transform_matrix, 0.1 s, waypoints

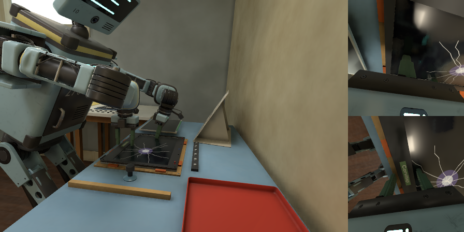R 308 1 22, 0 -1 -100, 100 1 0, 54. L 425 132 24, -25 0 -97, 0 -100 0, 0. Base. Camera 624 -767 311, -13 97 -19, 99 14 5
right matrix: -0.012 1.000 0.002 0.308 1.000 0.012 -0.005 0.001 -0.005 0.002 -1.000 0.022; gripper: 0.054
left matrix: 0.968 0.004 -0.251 0.425 0.004 -1.000 -0.001 0.132 -0.251 0.000 -0.968 0.024; gripper: 0.000
base: 0.000 0.000 0.000

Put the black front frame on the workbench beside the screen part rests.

right matrix: -0.011 1.000 -0.006 0.309 1.000 0.011 -0.008 0.001 -0.008 -0.007 -1.000 0.021; gripper: 0.014
left matrix: 0.966 0.006 -0.257 0.425 0.006 -1.000 0.001 0.134 -0.257 -0.003 -0.966 0.012
